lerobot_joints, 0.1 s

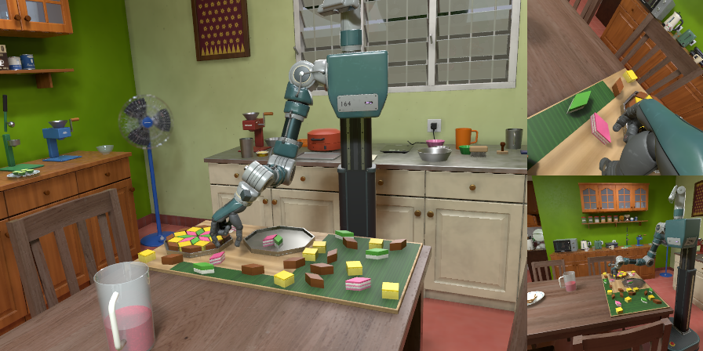R joints 12 15 -2 91 -22 -98 79, 493 -347 818, 0 1 -100, 12 -99 -1, 28, tips 15 17 124, 15 76 125, 6 44 74, -9 40 65, -21 39 59. Torso joints 780. Base. Camera 1658 109 1302, -94 -27 -22, -26 96 -6
{"j1.pos": 12.0, "j2.pos": 14.7, "j3.pos": -1.9, "j4.pos": 91.3, "j5.pos": -21.9, "j6.pos": -97.6, "j7.pos": 78.6, "grip.pos": 29, "thumb_x.pos": 14.8, "thumb_y.pos": 17.4, "thumb_z.pos": 124.3, "index_x.pos": 15.2, "index_y.pos": 76.4, "index_z.pos": 125.3, "middle_x.pos": 6.3, "middle_y.pos": 43.9, "middle_z.pos": 74.5, "ring_x.pos": -9.5, "ring_y.pos": 40.3, "ring_z.pos": 65.5, "little_x.pos": -21.3, "little_y.pos": 39.5, "little_z.pos": 59.2, "t1.pos": 779.9, "forward.pos": 0.0, "left.pos": 0.0, "turn_left.pos": 0.0}

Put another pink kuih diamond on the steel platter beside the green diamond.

{"j1.pos": 17.2, "j2.pos": 14.0, "j3.pos": -0.2, "j4.pos": 82.6, "j5.pos": -23.7, "j6.pos": -96.7, "j7.pos": 82.8, "grip.pos": 29, "thumb_x.pos": 14.9, "thumb_y.pos": 17.4, "thumb_z.pos": 124.3, "index_x.pos": 15.2, "index_y.pos": 75.9, "index_z.pos": 125.3, "middle_x.pos": 6.3, "middle_y.pos": 44.0, "middle_z.pos": 74.2, "ring_x.pos": -9.5, "ring_y.pos": 40.3, "ring_z.pos": 65.0, "little_x.pos": -21.2, "little_y.pos": 39.5, "little_z.pos": 58.8, "t1.pos": 779.9, "forward.pos": -0.1, "left.pos": 0.1, "turn_left.pos": 0.0}
